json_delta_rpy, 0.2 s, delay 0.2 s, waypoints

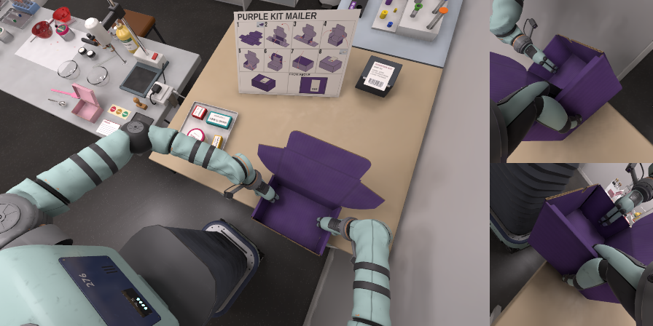R 480 -298 817, 3 -17 -98, -16 97 -17, 6, tips 12 36 103, 17 55 104, 4 54 105. L 437 -69 837, -1 5 -100, -21 98 5, 15, tips 13 -29 102, 17 -56 105, 3 -58 104. Base. Camera 346 -177 1623, 17 29 -94, 62 -77 -13

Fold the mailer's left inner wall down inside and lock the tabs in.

{"right": {"position": {"x": -1.4, "y": -2.7, "z": -15.9}, "rotation": {"roll": -0.2, "pitch": 0.6, "yaw": -0.2}, "grip": 0.00, "thumb": {"thumb_x": 1.4, "thumb_y": 13.2, "thumb_z": -5.2}, "index": {"index_x": 0.0, "index_y": -1.2, "index_z": -1.0}, "middle": {"middle_x": 0.3, "middle_y": -7.7, "middle_z": -2.0}}, "left": {"position": {"x": 1.3, "y": 4.0, "z": -0.8}, "rotation": {"roll": 0.2, "pitch": 0.1, "yaw": 0.1}, "grip": 0.00, "thumb": {"thumb_x": 1.3, "thumb_y": -20.3, "thumb_z": -7.1}, "index": {"index_x": -0.1, "index_y": 20.3, "index_z": -6.9}, "middle": {"middle_x": 0.8, "middle_y": 11.6, "middle_z": -3.5}}, "base": {"forward": 0.0, "left": 0.1, "turn_left": 0.0}}
